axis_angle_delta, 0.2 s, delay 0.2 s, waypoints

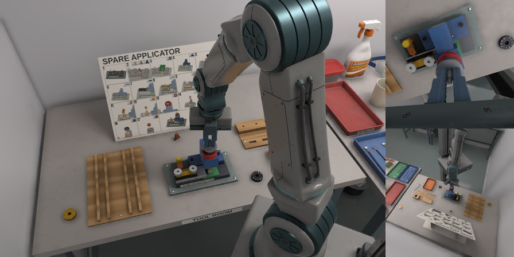R 341 -207 972, 0 0 -100, -91 -41 0, 9. Base. Camera 102 371 1677, 31 -62 -72, -90 -43 -2

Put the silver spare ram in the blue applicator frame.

position: 0.0 0.0 -1.7; rotation: -0.98 -0.13 -0.17 0.6; gripper: 0.0
base: 0.0 0.0 0.0
